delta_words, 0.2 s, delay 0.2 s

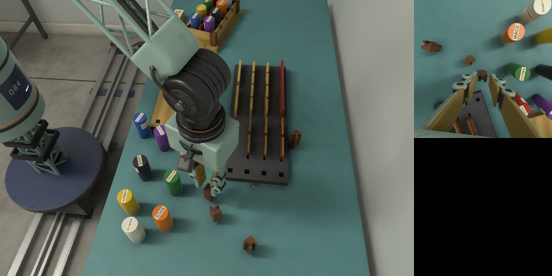R -34 694 355, 0 100 0, -84 0 55, 34. Camera 775, -4 82 58, 100 5 0

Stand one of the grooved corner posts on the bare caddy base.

R right 1 down 27 cw 1 close 1
